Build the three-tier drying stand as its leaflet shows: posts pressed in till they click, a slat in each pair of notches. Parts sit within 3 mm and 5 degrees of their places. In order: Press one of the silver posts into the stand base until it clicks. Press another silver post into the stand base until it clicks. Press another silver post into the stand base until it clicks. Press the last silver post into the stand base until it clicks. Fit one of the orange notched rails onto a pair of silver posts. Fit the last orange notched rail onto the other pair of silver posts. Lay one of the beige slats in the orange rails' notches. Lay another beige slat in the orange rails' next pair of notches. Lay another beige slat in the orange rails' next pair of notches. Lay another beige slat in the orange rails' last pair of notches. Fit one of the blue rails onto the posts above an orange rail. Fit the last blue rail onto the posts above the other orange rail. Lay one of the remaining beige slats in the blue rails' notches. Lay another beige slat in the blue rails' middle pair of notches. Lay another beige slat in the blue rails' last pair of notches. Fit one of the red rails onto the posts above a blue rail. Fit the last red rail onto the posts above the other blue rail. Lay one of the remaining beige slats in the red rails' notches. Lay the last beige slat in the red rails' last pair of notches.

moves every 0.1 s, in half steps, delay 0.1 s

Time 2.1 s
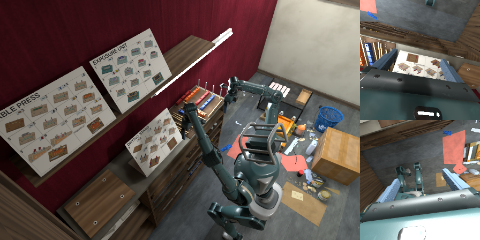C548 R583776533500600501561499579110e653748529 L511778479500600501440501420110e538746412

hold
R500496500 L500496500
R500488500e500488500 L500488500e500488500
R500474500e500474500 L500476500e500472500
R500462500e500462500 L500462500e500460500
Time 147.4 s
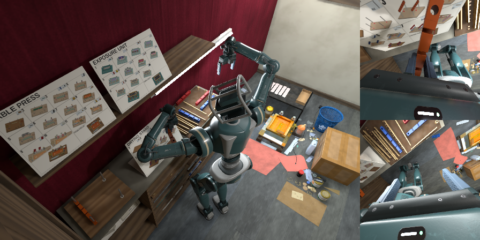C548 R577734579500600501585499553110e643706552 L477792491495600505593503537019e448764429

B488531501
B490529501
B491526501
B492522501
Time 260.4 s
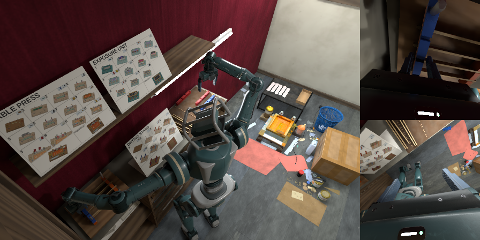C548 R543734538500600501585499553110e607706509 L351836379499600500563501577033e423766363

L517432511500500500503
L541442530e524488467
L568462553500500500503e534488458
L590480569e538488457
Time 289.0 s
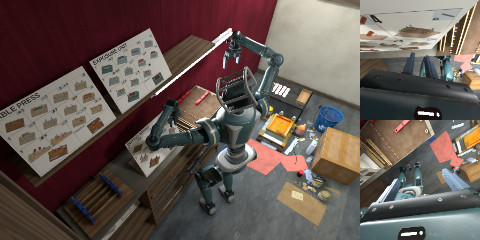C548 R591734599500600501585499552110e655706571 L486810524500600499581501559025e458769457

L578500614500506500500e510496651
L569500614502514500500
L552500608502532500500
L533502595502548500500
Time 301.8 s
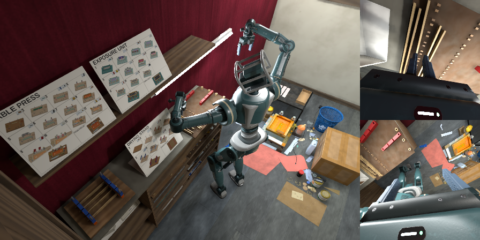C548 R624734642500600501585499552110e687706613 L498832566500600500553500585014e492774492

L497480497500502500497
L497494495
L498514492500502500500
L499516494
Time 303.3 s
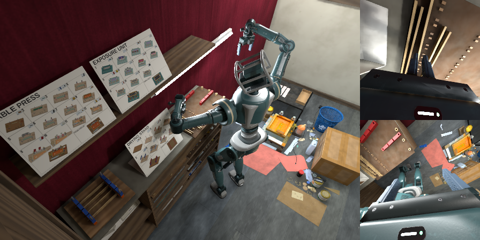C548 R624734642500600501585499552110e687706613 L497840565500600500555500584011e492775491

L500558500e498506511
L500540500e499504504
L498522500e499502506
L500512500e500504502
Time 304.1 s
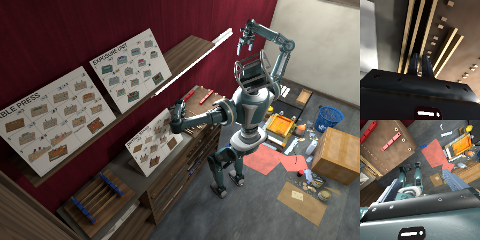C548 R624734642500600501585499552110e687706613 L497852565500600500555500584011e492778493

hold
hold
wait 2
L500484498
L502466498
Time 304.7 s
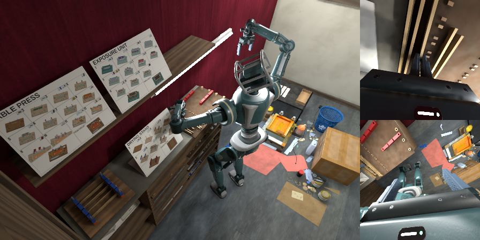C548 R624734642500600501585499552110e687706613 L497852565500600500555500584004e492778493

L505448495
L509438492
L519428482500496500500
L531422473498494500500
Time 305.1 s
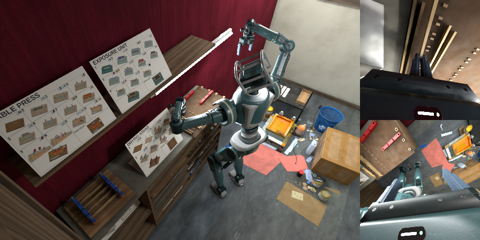C548 R624734642500600501585499552110e687706613 L498842564500600500555500584004e493775490

L545414460498492500500
L553404450500492498500
L558398445500490498500
L557398443498490500500
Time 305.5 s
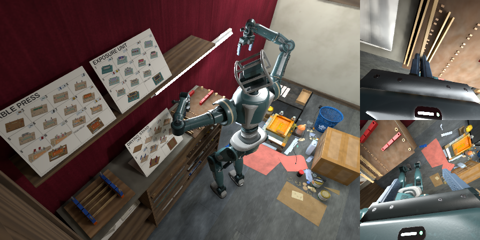C548 R624734642500600501585499552110e687706613 L506824556500600500550500587004e495770482

L545402431498490500500
L524412419498488498500
L489434402500478498500
L457460393500468498500e581500391
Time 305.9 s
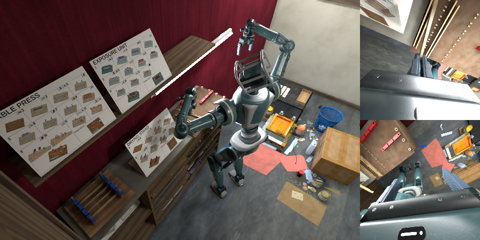C548 R624734642500600500585500552110e687706613 L516803542499600500543500590004e501766471

L436482391500466498500e595496398
L427494397500468498500e600474411
L429500407498474500500e592450433
L439500423498478500500e574444456
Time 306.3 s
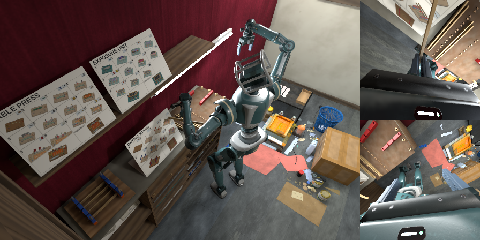C548 R624734642500600501585500552110e687706613 L504798520501600500521499598004e520763450

L456498446500484500500e548458477
L471498467500490502500
L486500484
hold
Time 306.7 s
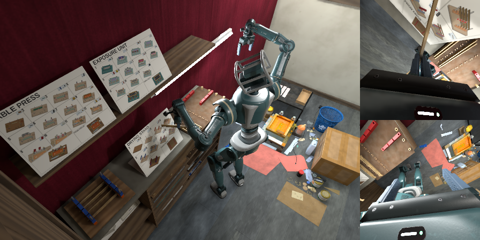C548 R624734642500600501585499552110e687707613 L494798508500600500509500600004e531755443

hold
L498500500
hold
B499502500
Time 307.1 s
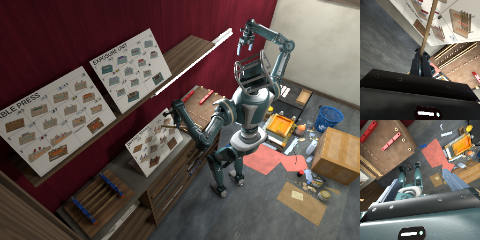C548 R624734642500600501585499552110e687707613 L494798507500600500509500600004e531755443

B498504500
B497508500
B497511500
B496514500
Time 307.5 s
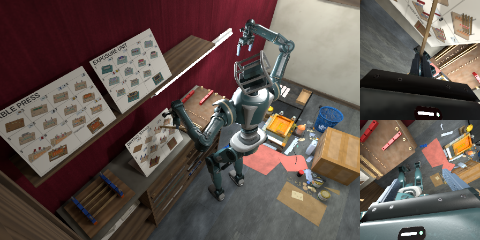C548 R622734640500600501585500552110e686707612 L492798505500600500509500600004e530755442

B494516500
B493519500
B492522499
B491525499
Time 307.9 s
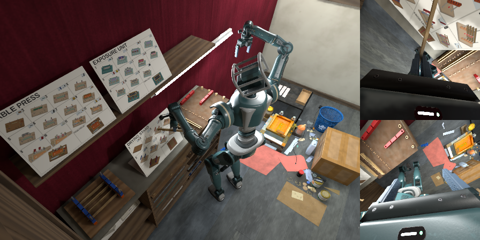C548 R618734634500600501585500552110e682707606 L487798499500600500509500600004e526755436

B490527500
B489530500
B489531500
B488534499
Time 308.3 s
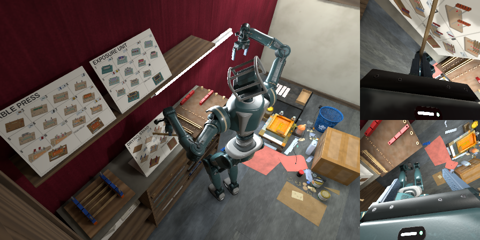C548 R610734624500600501585500552110e675707597 L480798489500600500509500600004e518755427

B488535499
B487537499
B486538500
B486539500
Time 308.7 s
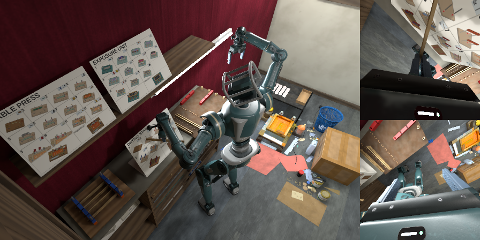C548 R600734611500600501585500552110e665707584 L469798477500600500509500600004e508755415

B486539500
B486540499
B485541499
B485541500
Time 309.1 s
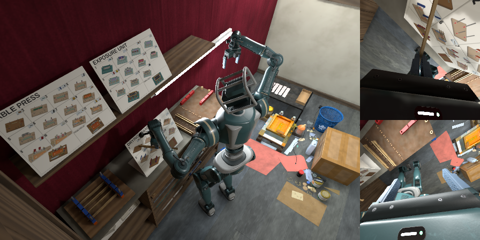C548 R589734598500600501585500552110e654707570 L458798463500600500510500600004e497755401

B485541500
B486540500
B486540499
B486539499
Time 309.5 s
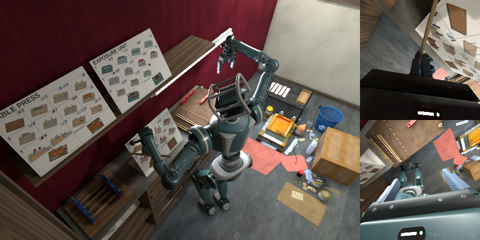C548 R578734583500600501585499552110e643707556 L447798449500600500510500600004e486755387

B487537499
B487536500
B488534500
B488533500
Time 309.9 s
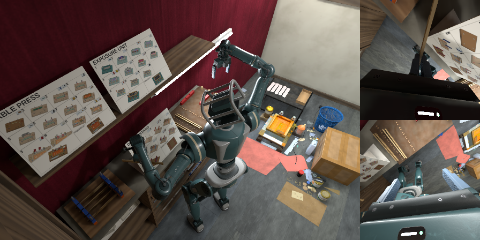C548 R568734570500600501585499552110e632707542 L437798436500600500510500600004e475755374

B489531500
B490529500
B491526499
B491524499
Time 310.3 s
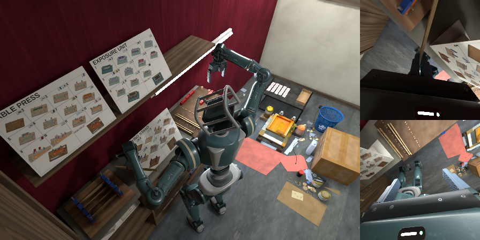C548 R559734559500600501586499552110e624707531 L428798425500600500510500600004e466755363

B492521500
B493519500
B495515500
B496513500
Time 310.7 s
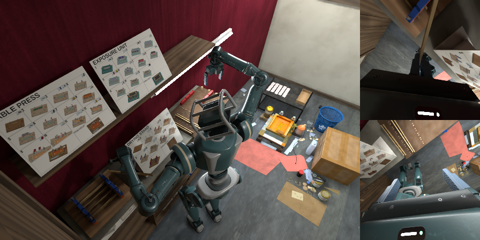C548 R553734552500600501586499552110e618707524 L422798418500600500510500600004e460755355

B497509500
B497507500
hold
hold
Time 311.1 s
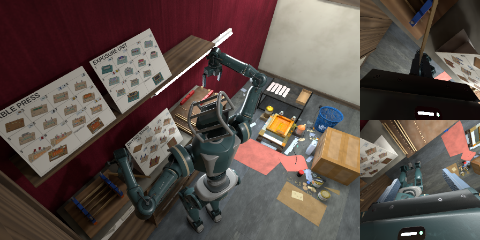C548 R551734549500600501586499552110e615707520 L420798415500600500510500600004e457755352

hold
hold
hold
L498500498
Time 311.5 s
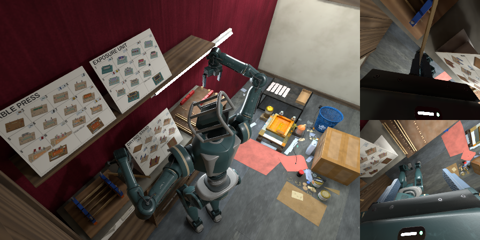C548 R551734549500600501586499552110e615707520 L420798415500600500510500600004e457755351

L487500499500494500500
L470502496500486500500
L449504493500476500500
L428506491500468500500
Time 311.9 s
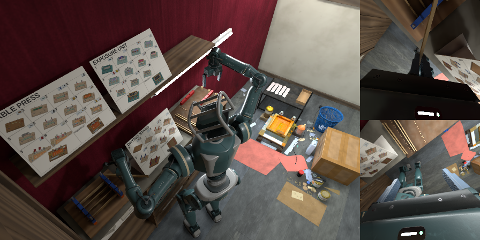C548 R551734549500600501586500552110e615707520 L416798415500600500503500600004e456755352

L410516489500460500500
L399530488500454500500
L397548486500454502500e456514530
L397562486500456502500
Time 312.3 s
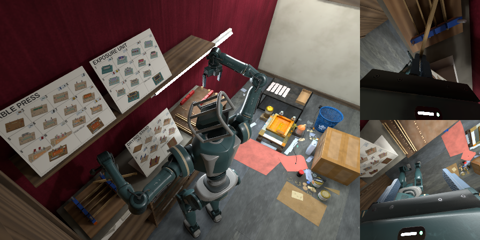C548 R551734549500600501586500552110e615707520 L397803412501600500473500596004e449754357

L397570486500456502500
L397572486500454502500
L395566489500452502500
L397556488498454502500
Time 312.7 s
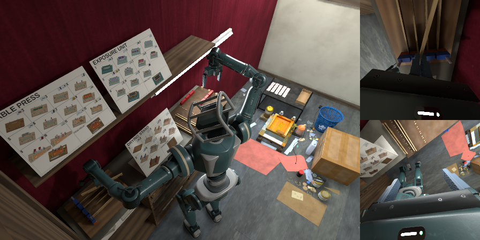C548 R551734549500600501586500552110e615707520 L375817409501600501444500583004e438759365

L414542490498458500500
L437530492500466500500
L460522495500480502500
L475518497
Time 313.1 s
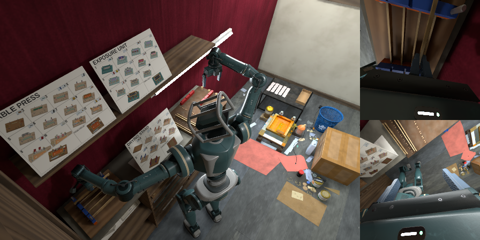C548 R551734549500600501586500552110e615707520 L359825406501600501423500564004e428766377

L487512499
hold
hold
hold
hold
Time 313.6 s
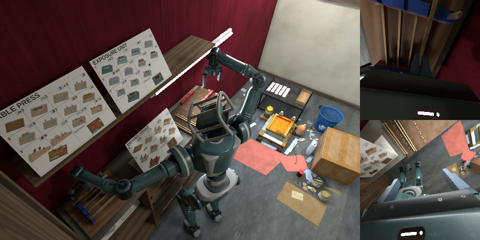C548 R551734549500600501586499552110e615707520 L356827406500600500423500563004e426767380

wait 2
L500510502498500500500
L501520504
L501524504
L500520502
L500520502
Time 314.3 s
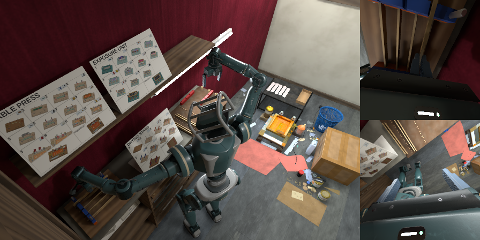C548 R551734549500600501586499552110e615707520 L357831407500600499423500563004e426768380

L500520500
L500522500
L500524500
L500514500
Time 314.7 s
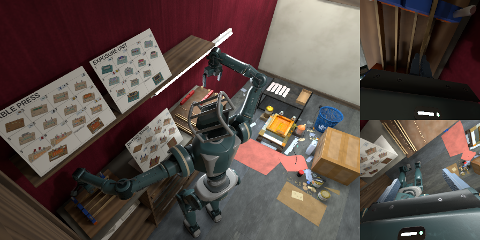C548 R551734549500600501586500552110e615707520 L357835407500600499423500564004e426768381

hold
hold
hold
L498498500500500500514
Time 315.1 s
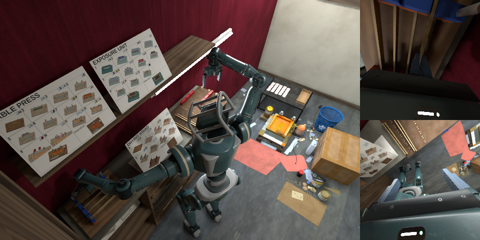C548 R551734549500600501586499552110e615707520 L357837407500600499423500564004e426768381

hold
hold
hold
hold
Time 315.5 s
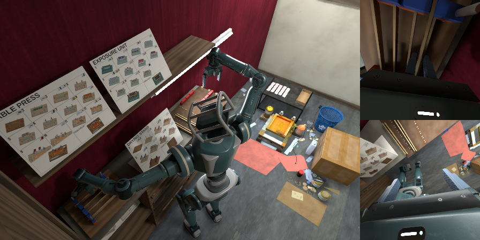C548 R551734549500600501586499552110e615707520 L357836407500600499423500564018e426769381

hold
L500484500
L504466501
L523450509500506500500
L546444521500514500494
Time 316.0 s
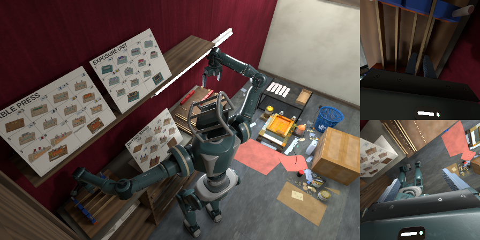C548 R551734549500600501586499552110e615707520 L357832407500600499423500564018e426768380

L578454536500526500500
L605468550500536500500e538474449
L621476557500542498500e537480455
L624472559500542498500
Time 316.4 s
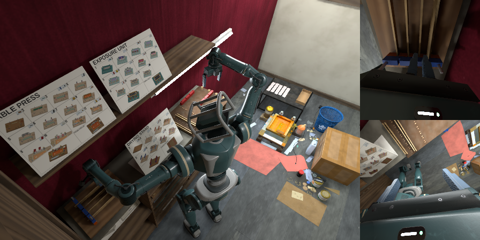C548 R551734549500600501586499552110e615707520 L375823416499600499438500578012e433762371

L626470558500544498500
L626466558502544498500
L623466557502542498500
L622466561500540498500
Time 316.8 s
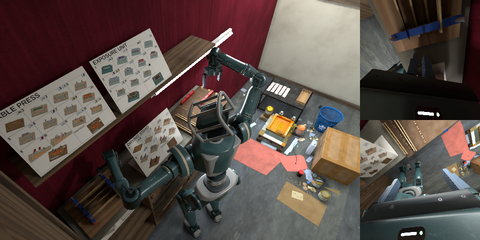C548 R551734549500600501586499552110e615707520 L401816428499600500465500594012e439758364

L616472570500536498500
L611480584500534498500
L601488594502534498500
L594494600502536498500
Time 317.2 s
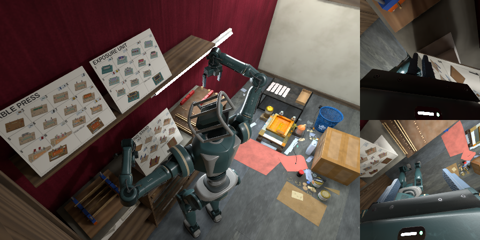C548 R551734549500600501586499552110e615707520 L425811444499600499490501600012e435760368

L580498595500532498500
L566500584500526500500
L548500561502518500500e466528587
L531498538502510500500e483512551
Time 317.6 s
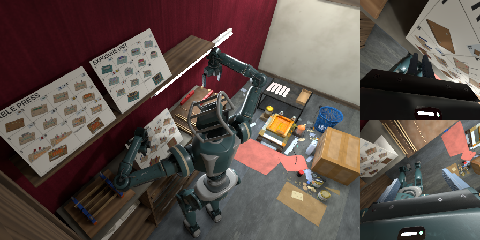C548 R551734549500600501586499552110e615707520 L441810463499600500512501599012e421771390

L514498517
L503502505500502498500
L500502500
hold
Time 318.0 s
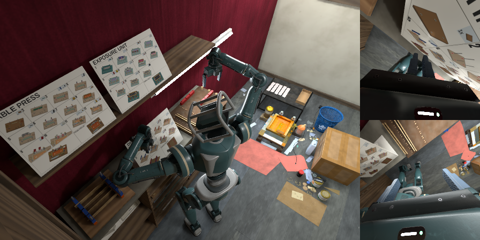C548 R551734549500600501586499552110e615706520 L443810466500600500515500599012e419773398

hold
B501496500
B504488501
B507480501
B509474502
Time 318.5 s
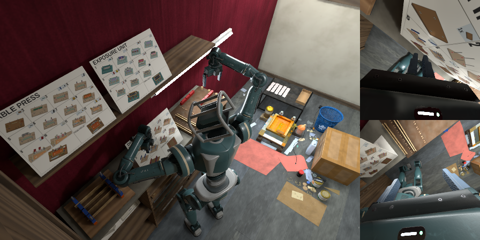C548 R552734550500600501586499552110e616706521 L444810467500600500515500599012e420773399

B510470502
B510467502
B510468502
B509471502
